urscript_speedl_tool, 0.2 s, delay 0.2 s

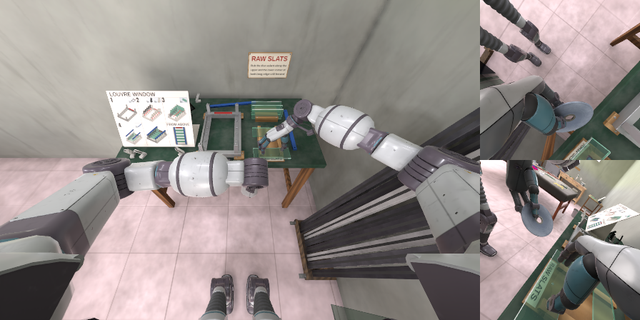R 176 668 548, 0 100 -2, -99 -1 -10, 87, tips 21 4 153, 33 111 155, 9 112 155. L 61 644 367, 25 57 78, 17 -82 54, 0, tips 21 -46 153, 34 -66 155, 8 -63 153. Base. Head 0 54. Camera 726, 0 81 58, 100 0 0

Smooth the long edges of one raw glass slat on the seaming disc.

speedl(in_tool([-0.018, -0.005, 0.045, -0.06, 0.22, 0.02]), a=5) # right
rq_move(68) # right
set_thumb([0.000, 0.000, 0.000]) # right
set_index([0.000, 0.000, 0.000]) # right
set_middle([0.000, 0.000, 0.000]) # right
speedl(in_tool([0.000, 0.000, 0.000, 0.00, 0.00, 0.00]), a=5) # left
rq_move(255) # left
set_thumb([0.000, 0.000, 0.000]) # left
set_index([0.000, 0.000, 0.000]) # left
set_middle([0.002, -0.005, 0.001]) # left
set_base([0.000, 0.000, 0.00])
set_head([0.00, 0.00])
